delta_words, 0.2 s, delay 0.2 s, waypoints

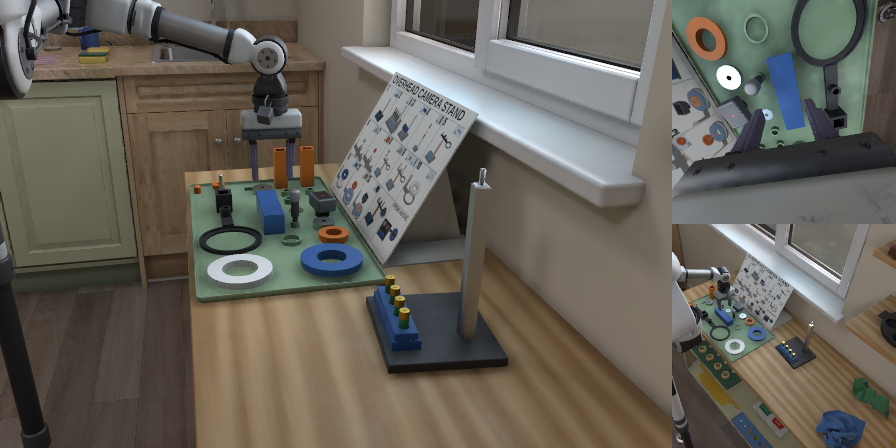R -120 385 1166, 0 100 0, -98 0 -21, 56. Base. Camera 492, 0 39 92, 100 -1 0

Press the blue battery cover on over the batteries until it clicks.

R left 11 down 31 away 18 tipaway 0 B500500500
